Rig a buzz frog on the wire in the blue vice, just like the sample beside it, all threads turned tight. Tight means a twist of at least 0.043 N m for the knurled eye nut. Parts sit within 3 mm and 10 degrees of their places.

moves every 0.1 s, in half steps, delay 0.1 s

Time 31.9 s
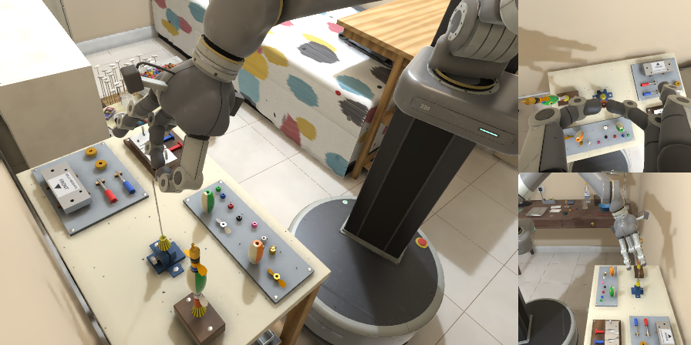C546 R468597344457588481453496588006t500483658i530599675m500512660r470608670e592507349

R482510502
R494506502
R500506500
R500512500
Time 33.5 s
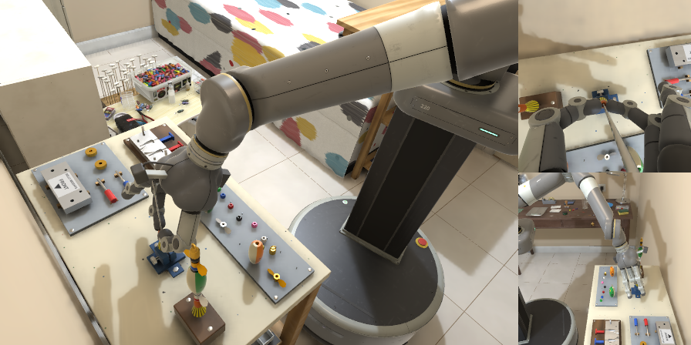C546 R464636345457588481453496588006t500483658i530599675m500512660r470608670e578525342

Rt500495500m500505500
Rt500495500i500513492m500506500r500508494
Rt500497500i500519488r500511491
R502498499t500499500i500519487r500509493
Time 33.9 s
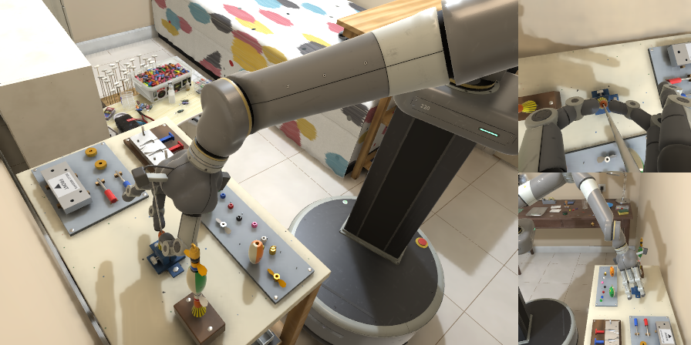C546 R464637345457588481453496588015t500479658i530600674m500517660r470609670e578526342

R513496506500498500500i500512491
R527492518500496500500i500506495e515486501
R540490531500486500500i500508493r500505496
R545494542500474500500t500502500m500499500r500511491
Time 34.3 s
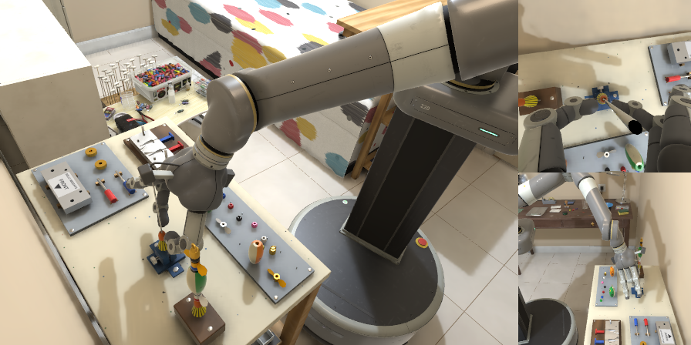C546 R467636347457588480452496588019t500478658i530616664m500520660r470614666e580524342

R542496549500468500500m500498499r500510492
R537498549499466498500t500501500m500499500r500509492
R537498547499466498500t500501500m500498499r500503497
R537498547500466500500i500505496m500500501r500502498
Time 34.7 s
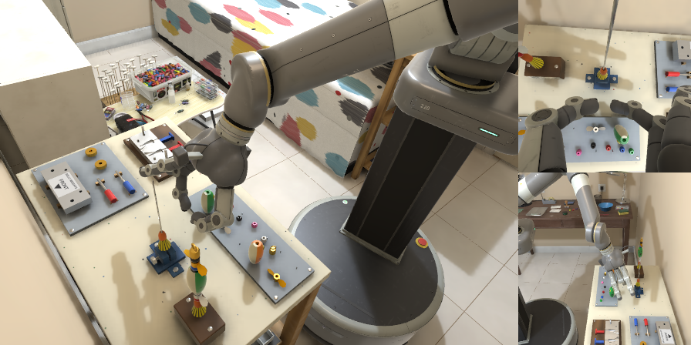C546 R477635356462588471433496574016t500479657i530621661m500519660r470623659e577515349

R537498547500464500500
R537498547499464498500
R537500547499466498500i500501499
R537502547499466498500
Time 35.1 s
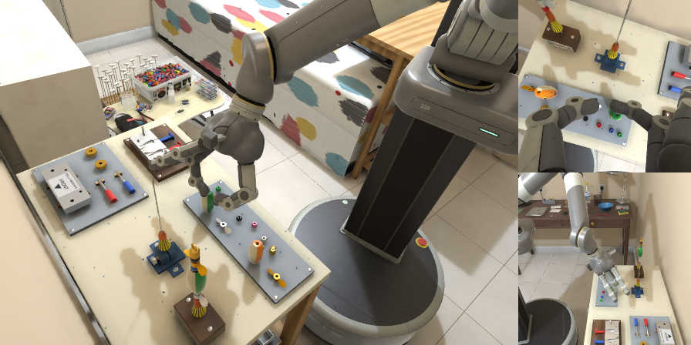C546 R485634366471588462416496554016t500479658i530625657m500519660r470624657e571508357

R533522542499468498500e455504530
R526552534499474498500
R515560520499484498500
R505548509
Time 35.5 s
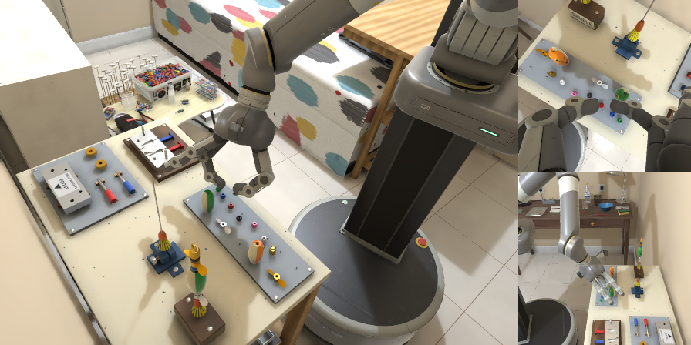C546 R493640375481587455406496533016t500479658i530625657m500519660r470625657e561508364

R501530502
R500516500
hold
hold
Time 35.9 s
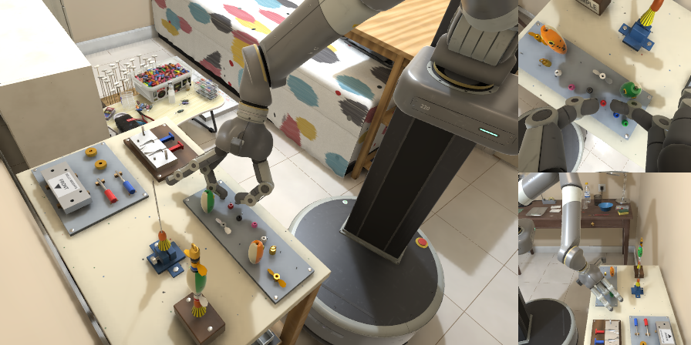C546 R494647376483587455405497530016t500479658i530625657m500519660r470625657e556514364

R500508500
R500518500
R500524500
R500522500t500504500m500495499
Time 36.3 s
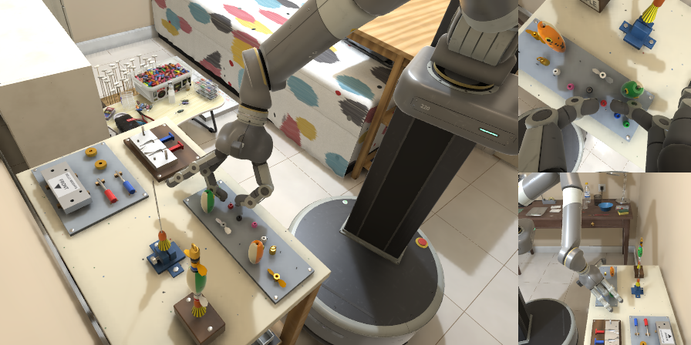C546 R494649376483587455405497530016t500479658i530625657m500519660r470625657e555515363

R500516500t500505500
R500508500m500495500
Rt500504500m500495500
R500500500t500503500m500495500
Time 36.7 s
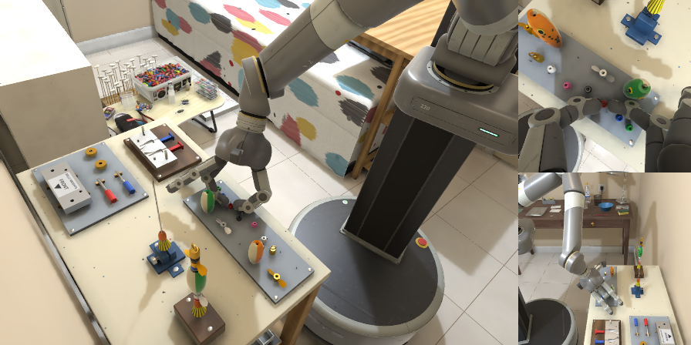C546 R494653376483587455405497530008t500483658i530625657m500514660r470625657e553518363

Rt500499500m500499500
Rt500500499i500498501m500498498r500499501
Rt500501498i500495504m500496497r500494505
R500496500i500493506r500493506
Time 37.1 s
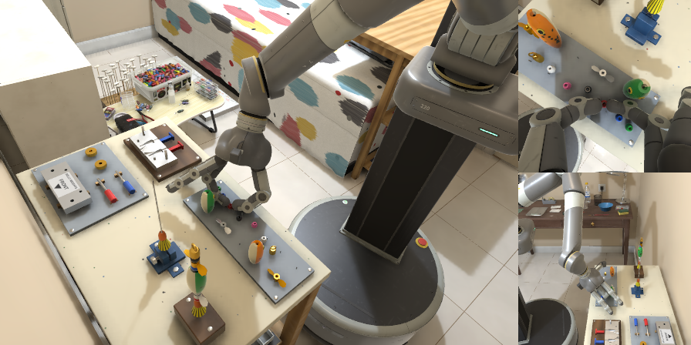C546 R494653376483587455405497530006t500484658i530624657m500513660r470625657e553518363

R500492500t500503499i500493506m500495498r500493506
R500486500t500503499i500492506r500492506
R500480500t500504498i500492506m500494497r500492506
R500462500t500505498i500492505m500493496r500492506
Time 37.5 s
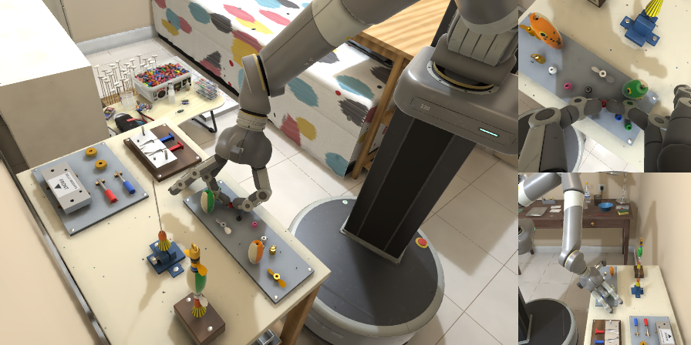C546 R494651376482587455405497531005t500484657i530616664m500512660r470617664e554517363

R500442500i500492505r500492505
R497422497500502500500i500492505r500492505e545448508
R492410490500506500500i500492505m500492496
R484412478500516500500i500492505r500493504
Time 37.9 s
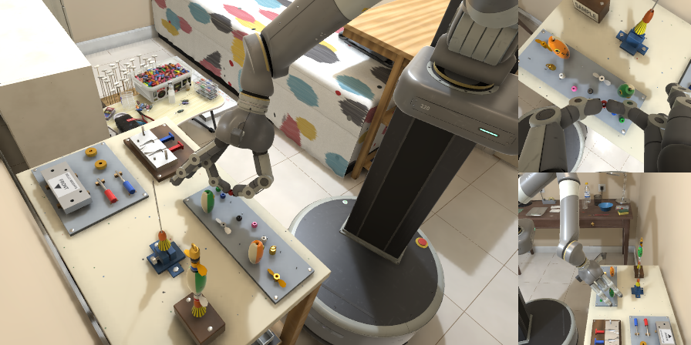C546 R493639376482587455405496531005t500484657i530607670m500512660r470607671e561508365

R472420467500526500500i500492504
R468432460502530499500
R465440457500532500500r500497501
R464444455500534500500i500497501r500497501e553502468
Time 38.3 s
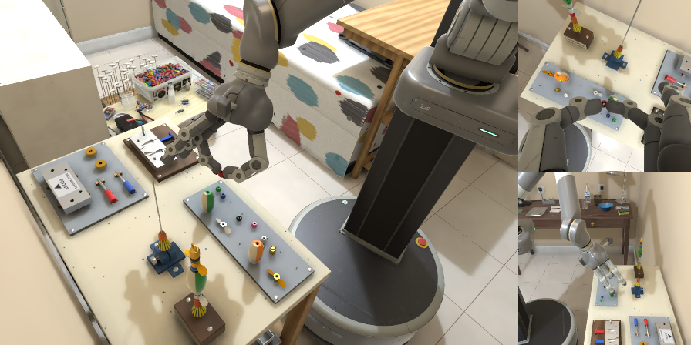C546 R488621369474588459412496548005t500484658i530598675m500512660r470600674e575498364

R463444458500534500500e551510464
R464446455500532500500r500496501
R464446455500534500500
R463448458501534502500
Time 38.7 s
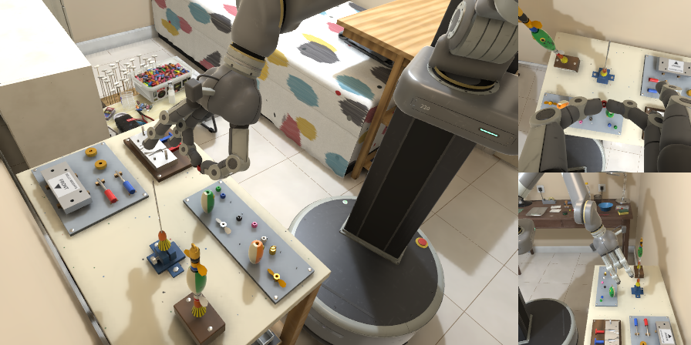C546 R479608360466588467427497568005t500484658i530595676m500512660r470597675e586500357

R465454457499534503500
R465466457498532501500
R466478461500530500500
R475490470501524502500
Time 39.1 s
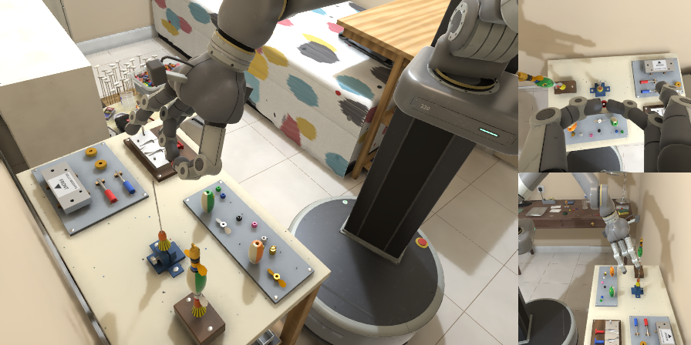C546 R471598351458588477447497585005t500484658i530595676m500512660r470594676e592507349

R487496479501514502500
R492498490498508501500
R493502498498504501500
R496506501
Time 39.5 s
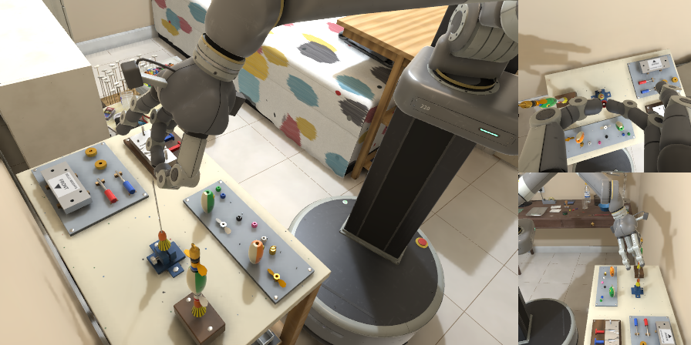C546 R467597346455588483458497591005t500484658i530595676m500512660r470594676e593513344

R500506500
hold
hold
hold
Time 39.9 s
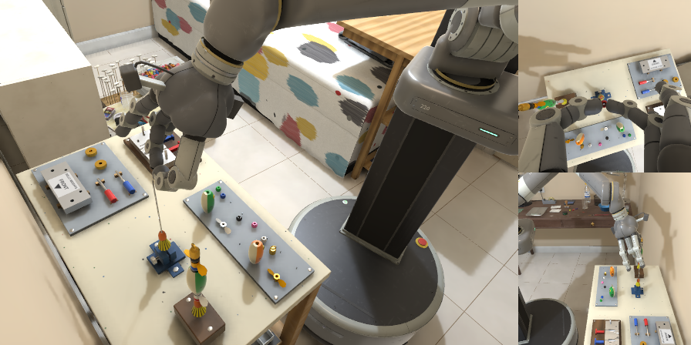C546 R467598346455588483459497591005t500484658i530595676m500512660r470594676e593514344

R492504494501500497500
R486508490
R489508493501500497500
R497506499
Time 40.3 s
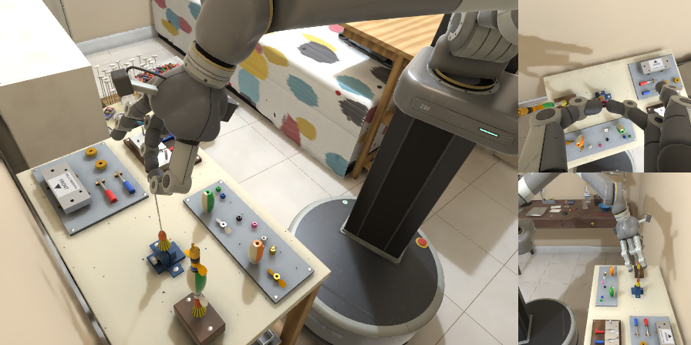C546 R465599345456588484459497591005t500484658i530595676m500512660r470594676e591515343

R500508500e498510494
R500512500
R499520498
R500530500
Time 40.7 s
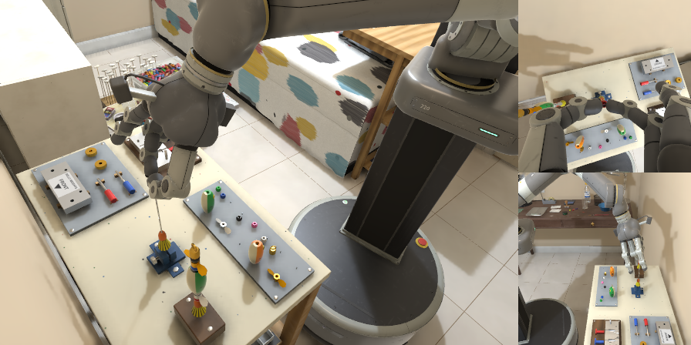C546 R465601344457589484459497591005t500484658i530595676m500512660r470594676e590517343

R501546502
R500560500
R500572500
R500578500e486540484
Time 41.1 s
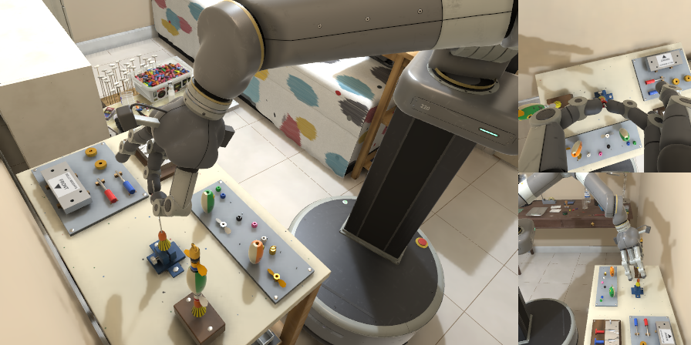C546 R465613344457589484459497591005t500484658i530595676m500512660r470594676e588521341

R500578500e486544484
R500574500t500503499m500494497e487540487
R501556502t500501500m500498499e491530490
R500538500t500499500m500501500
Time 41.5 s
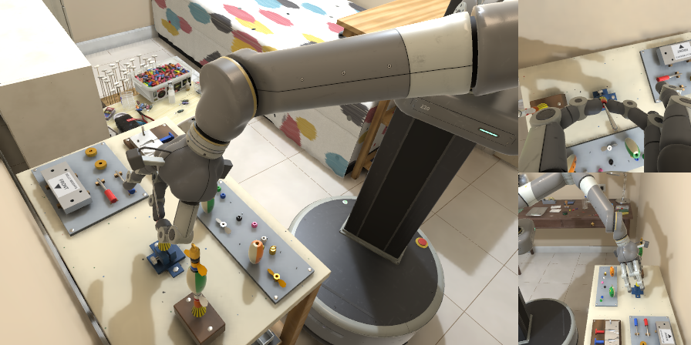C546 R465630345457589484459497591005t500484658i530595676m500512660r470594676e585530338

R500518500t500498500m500502500
Rt500496500m500504500
R502500499t500495500m500505500
Rt500495500i500514493m500506500r500514493
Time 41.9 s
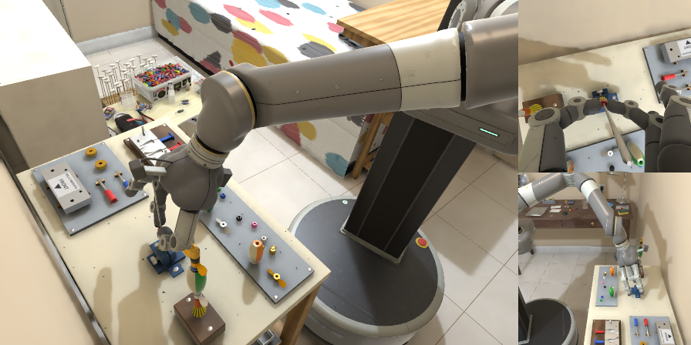C546 R465633345456589484459497591009t500482658i530595676m500515660r470594676e584532337

Ri500520489r500517491
Ri500522487r500521488
Ri500516489r500515490
Ri500511491r500512491
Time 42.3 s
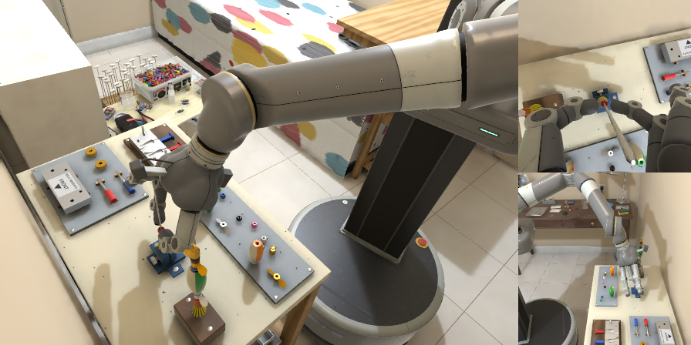C546 R465633345456589484459497591018t500478658i530615665m500520660r470613666e584533337

Ri500507494r500509493
hold
Rr500504497
Ri500501499
Ri500501499
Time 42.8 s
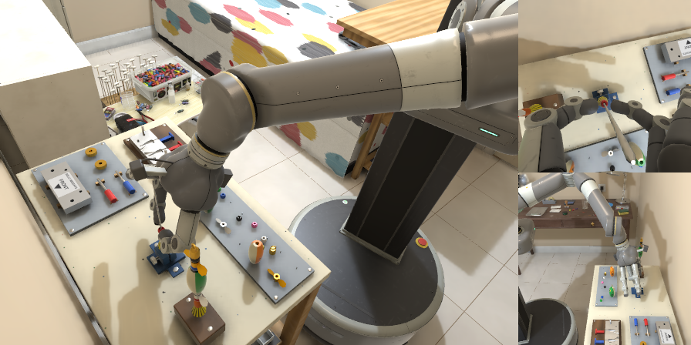C546 R465633345456589484459497591019t500478658i530624658m500520660r470624657e584532337

hold
hold
hold
hold
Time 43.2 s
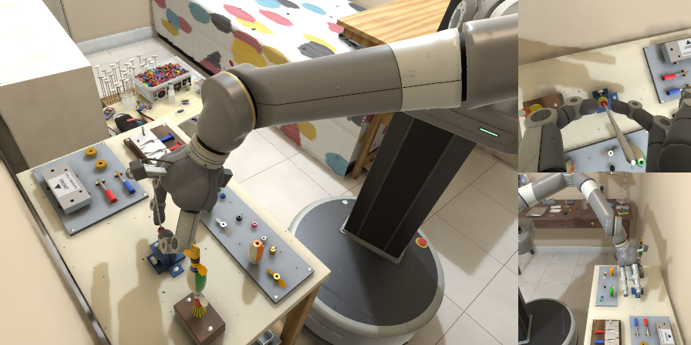C546 R465633345456589484459497591019t500478658i530625657m500520660r470625657e584532337

hold
hold
R518496509
R535494518500502500500
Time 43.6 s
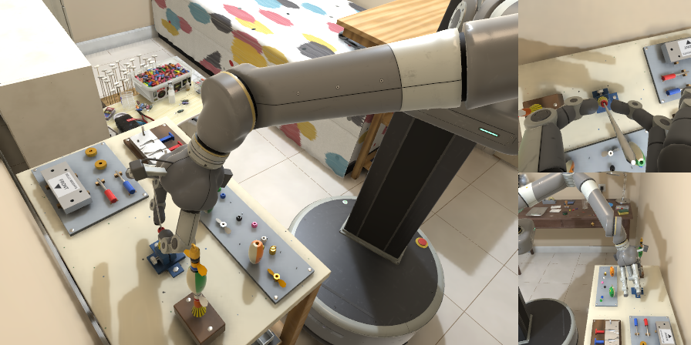C546 R465633344456589484459497591019t500478658i530625657m500520660r470625657e584532337

R548496524500510500500
R551504527500520500500m500499500
R540512527501528502500t500502499i500498502m500496498r500499501
R526516523501532502500t500502500i500501500m500498500r500500499
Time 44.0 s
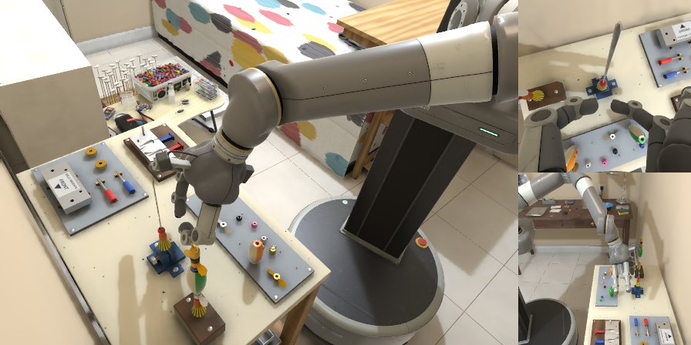C546 R474633349455588487466497594019t500478658i530625657m500520660r470625657e592529336

R521518520501534502500i500499501m500497499r500499500
R521518518501534502500t500503499i500497503m500496498r500497503e537536484
R521518518500532500500t500500501i500500499m500501500r500505496e534542482
R521518518500534500500i500502498m500502501r500505496e531540486
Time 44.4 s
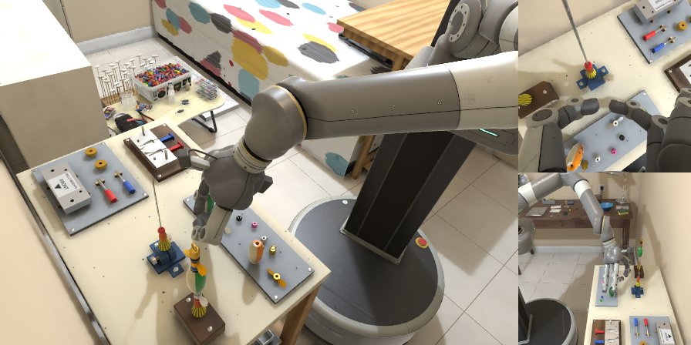C546 R480636354452588499491497600013t500480657i530623659m500516659r470620661e601536332

R521520520501534502500
R521518520503534501500
R521518518503534501500
R518518517501534502500
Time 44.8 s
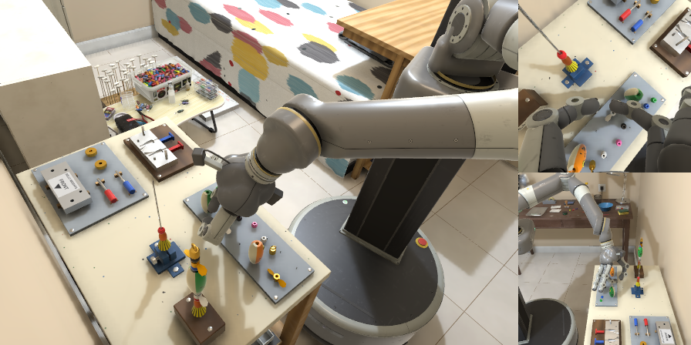C546 R485640359453587511518497598015t500480658i530625657m500518660r470624657e607545329

R521518518501532502500
R520518517500530500500
R515518512500522500500
R506518506502512499500
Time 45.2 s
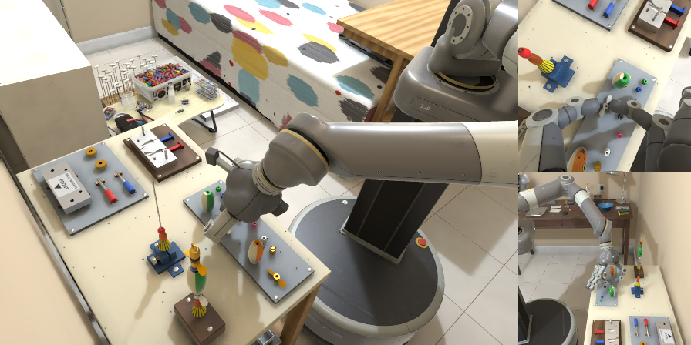C546 R490644363456587523541497591015t500480658i530625657m500518660r470625657e612554328

R503514503
R501510502500502500500
hold
hold
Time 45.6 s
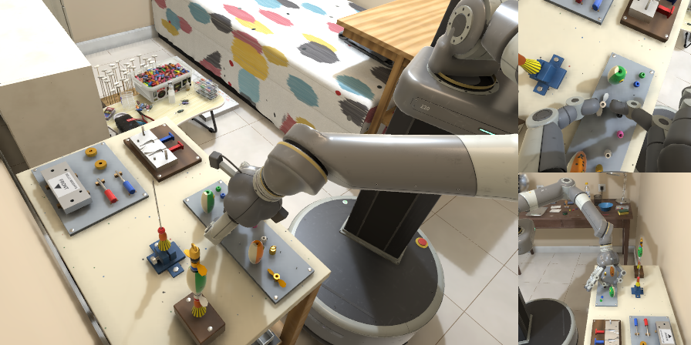C546 R490648364457587526547496588015t500480658i530625657m500518660r470625657e612558327

hold
R500516500
R500532500t500505500m500496500
R500526500m500495500
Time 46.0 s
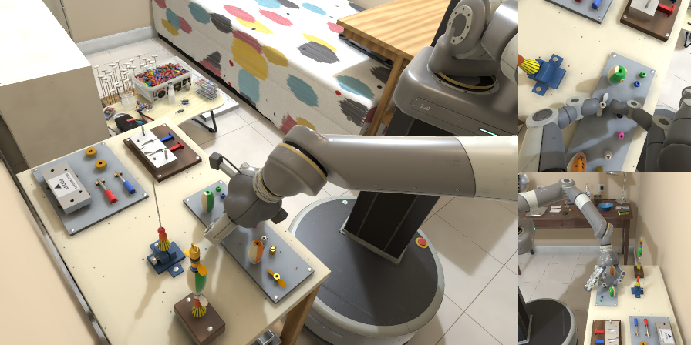C546 R491649364457587526547496588015t500480658i530625657m500518660r470625657e612558327

R500510500t500505500m500495500
Rt500504500m500495500
R501502502t500499500m500495500
Rt500499499m500499500
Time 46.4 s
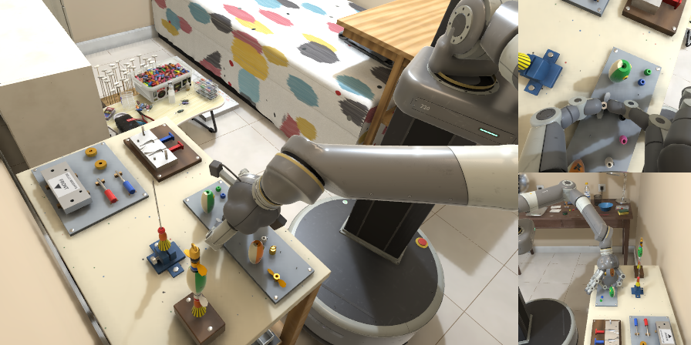C546 R490653364457587526547497588006t500484658i530625657m500513660r470625657e612561327

Rt500501498i500498502m500498498r500499501
Rt500504498i500493506m500496497r500495504
R500496500t500505497m500494496r500493506
R500492500t500505498i500493506r500493506
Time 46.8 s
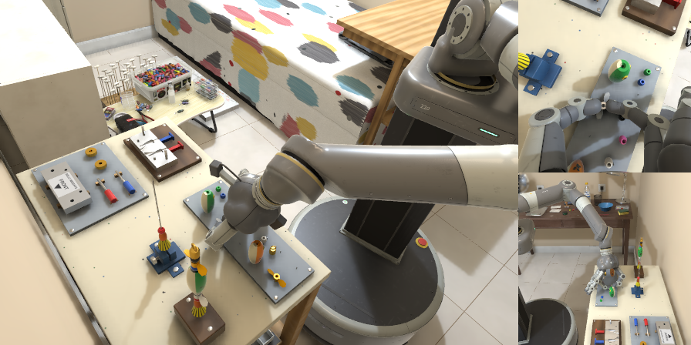C546 R491653364457587526547497588005t500483658i530623658m500512659r470624658e612560327

R500486500t500504498i500492506m500496498r500492506
R500478500i500492506m500495498r500492506
R495464497t500502499i500492506m500497499r500492506
R489448491i500494504m500498499r500493504
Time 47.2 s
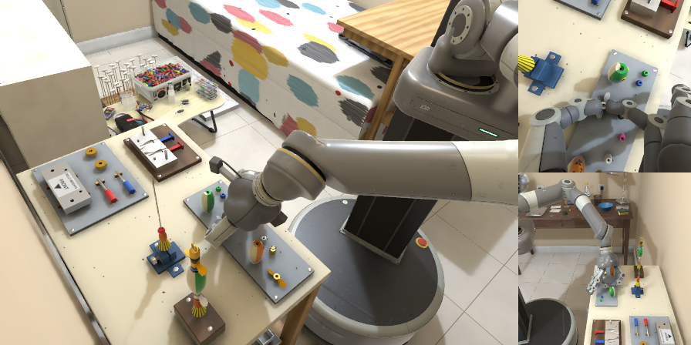C546 R491650364457587526547496588004t500484658i530614666m500511659r470614666e612558327

R482432483i500497502r500497502e499470503
R475418477i500501499r500500499e495466504
R470414474i500501499r500499500e485466505
R468414475t500503499i500499500m500497499r500498501
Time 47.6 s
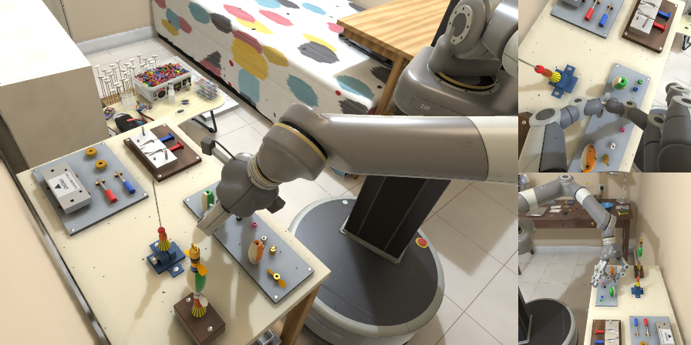C546 R487635361457587526547497588004t500484658i530609669m500511659r470609669e611551328

R468414475i500497502m500496498r500495503
R470414472t500502499i500496502m500497499
R470414472t500502499r500498501
R468416473i500499500r500501499
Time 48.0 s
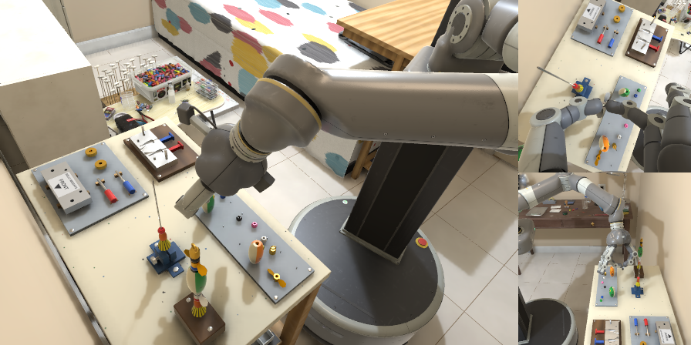C546 R480616355457587526547496588004t500484658i530607670m500511660r470605671e607543330

R465422471
R465434470
R470460474
R477482480
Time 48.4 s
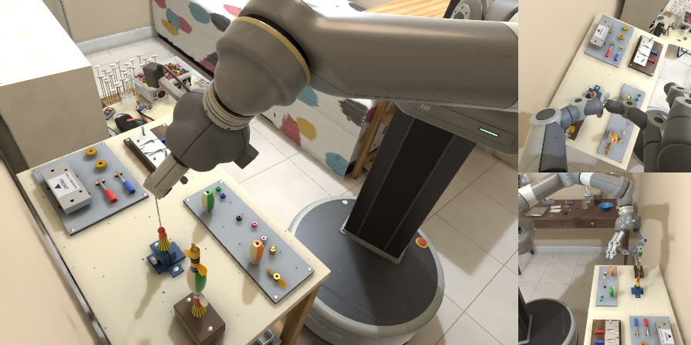C546 R473598348458587526547496588004t500484658i530606670m500511660r470606670e601537332

R485496488
R494502494
R497506497
hold
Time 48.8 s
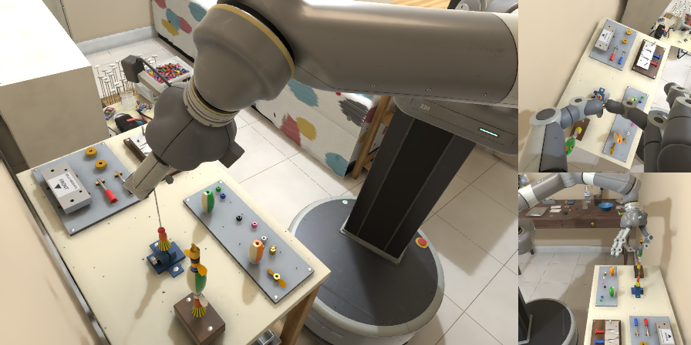C546 R469596345458587526547496588004t500484658i530606670m500511660r470606670e597537332

R500504500
hold
hold
hold
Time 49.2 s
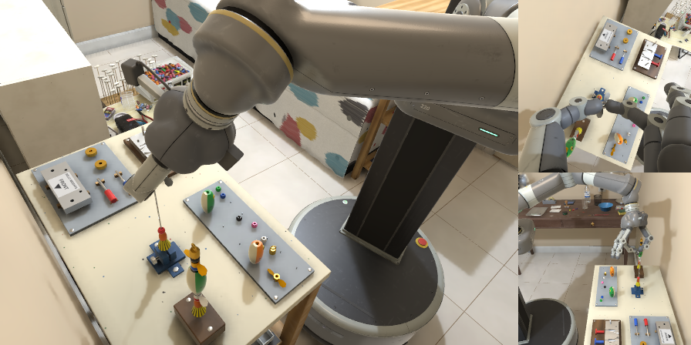C546 R469597345457587526547496588004t500484658i530606670m500511660r470606670e597537332

R484504501
R471506501500498500500
R477508501
R494508500
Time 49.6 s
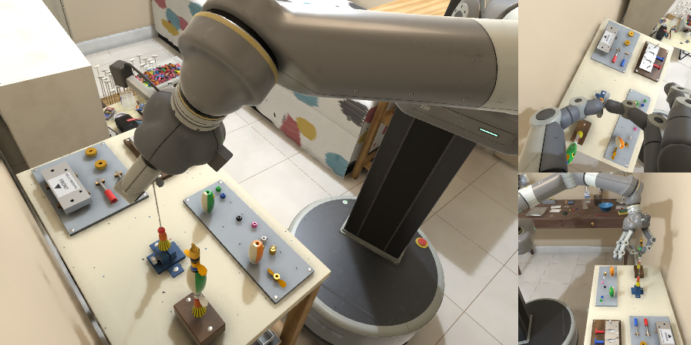C546 R465598345457587526546496589004t500484658i530606670m500511660r470606670e594538333

R502508499
R500512500
R498518501
R500526500
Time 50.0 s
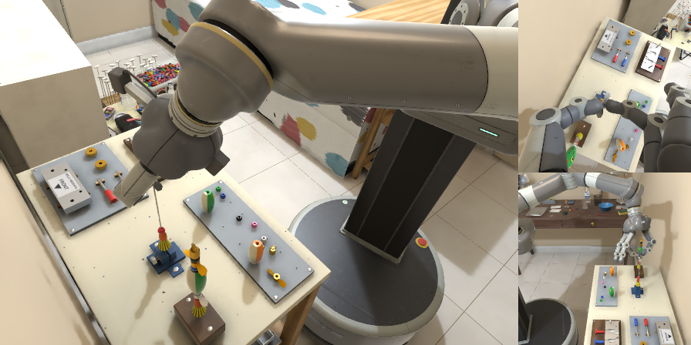C546 R465601345457587526546496589004t500484658i530606670m500511660r470606670e593539333

R502542499e504528492
R500556500e501536491
R500566500e499538492
R501572502
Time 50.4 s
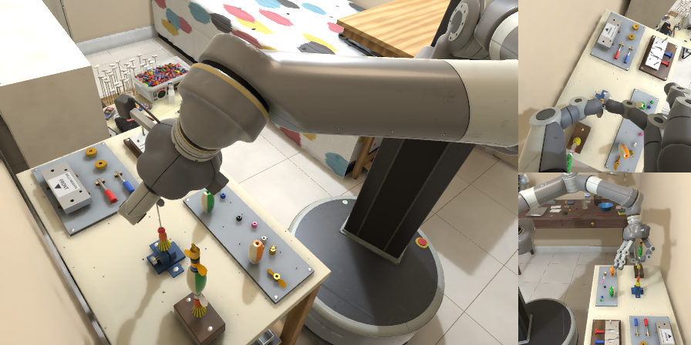C546 R465611345457587526546496589004t500484658i530606670m500511660r470606670e593544331

R500572500
R500568500i500501500m500498499r500501500
R500552500t500501500m500499500
R500534500t500499500i500499500m500501500r500499500
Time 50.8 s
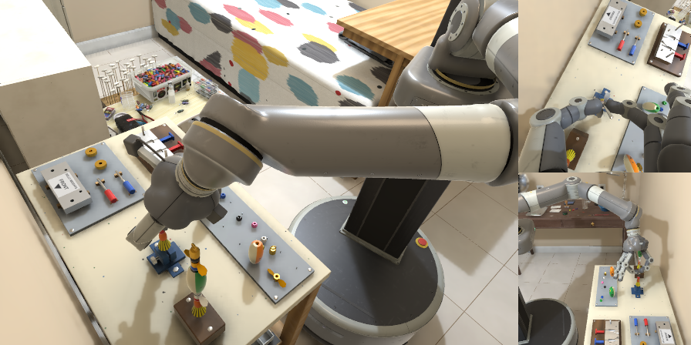C546 R465626345457587526546496589004t500484658i530607670m500511660r470607670e592553330

R500516500t500497500i500499500m500502500r500499500
Rt500496500m500504500
Rt500495500m500505500
Ri500509494m500506500r500509494
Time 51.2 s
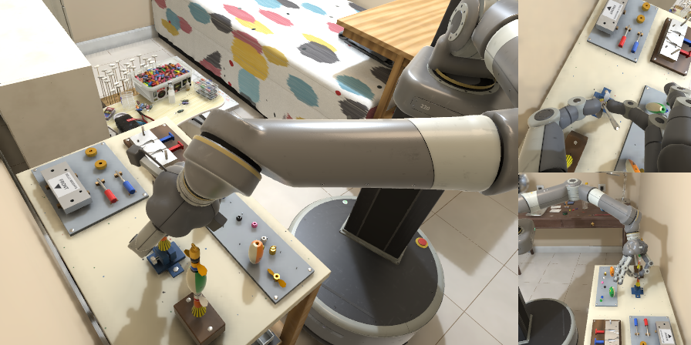C546 R465630345457587526546496589009t500482658i530606670m500514660r470606670e592555330

Ri500512492r500511493
Ri500512492r500512492
R508488497i500509493r500509494
R516472492i500508494r500508494
